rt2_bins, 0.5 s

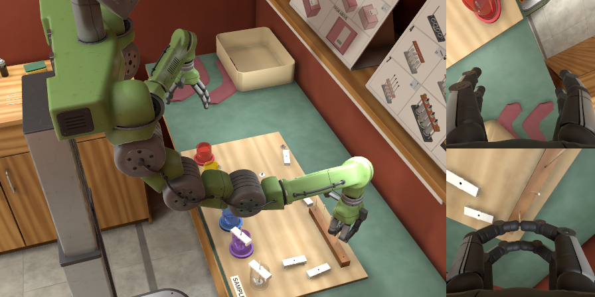R 635 -248 99, 0 0 -100, 86 50 0, 0, tips 19 -8 130, 18 6 130, -18 5 129, -18 -6 129. L 345 474 162, 0 0 -100, -87 50 0, 126, tips 18 74 147, 18 -74 146, -18 -74 147, -18 74 147. Base. Camera 13 -1109 1301, 21 73 -65, 96 -30 -2

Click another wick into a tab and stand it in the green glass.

0 105 157 160 128 128 131 255 128 128 128 128 128 128 128 128 128 128 128 128 128 128 128 128 128 128 0 128 128 128 128 128 128 128 128 128 128 128 128 128 128 128
